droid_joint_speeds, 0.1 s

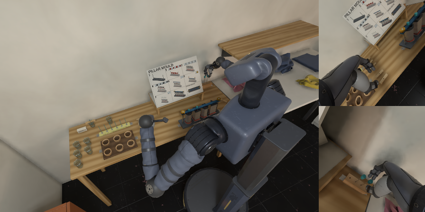R joints 44 46 -33 65 45 -57 15, 663 -459 142, 0 0 -100, 98 -18 0, 22, tips 15 28 124, 24 65 125, 6 65 125, -10 40 66, -21 39 60. L joints 4 42 3 130 54 -86 -1, 430 268 217, 0 0 -100, -87 50 0, 31, tips 16 -24 124, 24 -70 125, 7 -70 125, -10 -40 66, -22 -39 59. Torso joints 791. Base. Camera -176 536 1097, 60 -34 -72, -56 -83 -8

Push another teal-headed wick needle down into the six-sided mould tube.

[0.00, -0.01, 0.00, -0.04, 0.01, 0.03, -0.03, 0.85, 0.000, 0.000, 0.000, 0.000, 0.000, 0.000, 0.000, -0.016, 0.000, 0.000, 0.000, 0.000, 0.000, 0.000, 0.000, 0.00, 0.00, 0.00, 0.00, 0.00, 0.00, 0.00, 0.68, 0.000, 0.000, 0.000, 0.000, 0.000, 0.000, 0.000, 0.000, 0.000, 0.000, 0.000, 0.000, 0.000, 0.000, 0.000, 0.000, 0.000, 0.000, 0.00]
